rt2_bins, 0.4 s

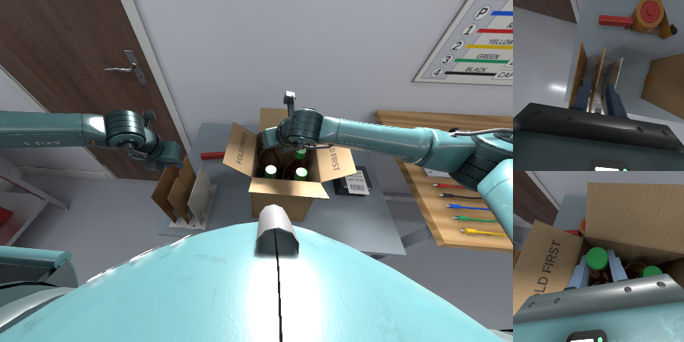R 533 -7 289, 61 29 -74, 40 -92 -2, 33. L 440 283 253, 36 1 -93, 0 -100 -1, 28. Base. Head 5 52. Camera 105 6 683, 61 5 -79, 8 -100 0

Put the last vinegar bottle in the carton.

0 128 128 90 127 128 128 153 128 128 128 128 128 128 190 128 128 128 128 128
